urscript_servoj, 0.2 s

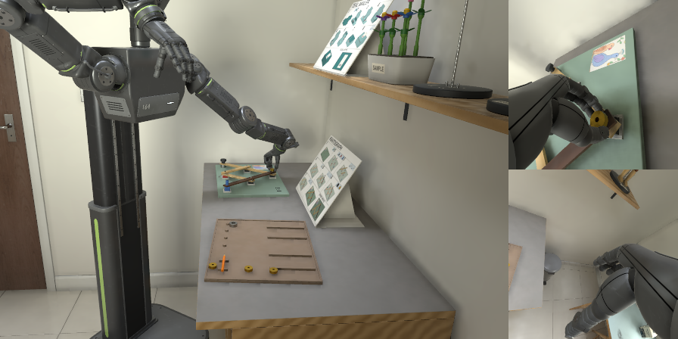R joints -2 122 23 116 -74 62 -140, 453 -305 582, 0 0 -100, 100 0 0, 81, tips 13 -10 103, 18 89 104, 3 90 105, -11 90 102, -24 88 86. L joints 35 30 87 36 -74 -73 97, 218 691 62, 0 0 -100, 94 -34 0, 20, tips 13 -22 105, 20 -55 105, 6 -55 106, -8 -34 56, -18 -32 50. Torso joints 916. Base. Camera 1067 -1019 657, -46 83 -30, 87 50 3
servoj([-0.0269, 2.1367, 0.4062, 2.0293, -1.2982, 1.0874, -2.4515]) # right
rq_move(0) # right
set_thumb([0.013, -0.010, 0.103]) # right
set_index([0.018, 0.089, 0.104]) # right
set_middle([0.003, 0.090, 0.105]) # right
set_ring([-0.011, 0.090, 0.102]) # right
set_little([-0.024, 0.088, 0.086]) # right
servoj([0.6121, 0.5282, 1.5230, 0.6352, -1.2976, -1.2745, 1.7003]) # left
rq_move(190) # left
set_thumb([0.013, -0.022, 0.105]) # left
set_index([0.020, -0.055, 0.105]) # left
set_middle([0.006, -0.055, 0.106]) # left
set_ring([-0.008, -0.034, 0.056]) # left
set_little([-0.018, -0.032, 0.050]) # left
set_torso([0.916])
set_base([0.000, 0.000, 0.0000])

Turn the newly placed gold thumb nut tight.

servoj([0.6118, 0.5222, 1.5215, 0.6451, -1.2967, -1.2721, 1.6895]) # left
rq_move(238) # left
set_thumb([0.013, -0.023, 0.105]) # left
set_index([0.020, -0.054, 0.105]) # left
set_middle([0.006, -0.054, 0.106]) # left
set_ring([-0.008, -0.034, 0.055]) # left
set_base([0.000, 0.000, 0.0003])
